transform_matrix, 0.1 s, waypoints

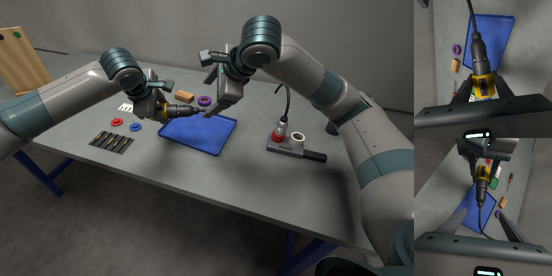R 612 -208 1050, 60 17 -78, 79 -32 53, 99. L 694 -81 969, 43 -32 -84, -81 27 -52, 54. Camera 133 -30 1385, 67 -25 -70, -34 -94 0
right matrix: 0.156 0.786 0.598 0.612 0.932 -0.318 0.174 -0.208 0.327 0.530 -0.783 1.050; gripper: 0.099
left matrix: -0.396 -0.810 0.432 0.694 -0.907 0.272 -0.322 -0.081 0.143 -0.520 -0.842 0.969; gripper: 0.054

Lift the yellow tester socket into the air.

right matrix: 0.157 0.806 0.570 0.642 0.966 -0.245 0.081 -0.151 0.205 0.538 -0.817 1.022; gripper: 0.074
left matrix: -0.386 -0.807 0.447 0.697 -0.911 0.256 -0.324 -0.080 0.147 -0.532 -0.834 0.972; gripper: 0.044
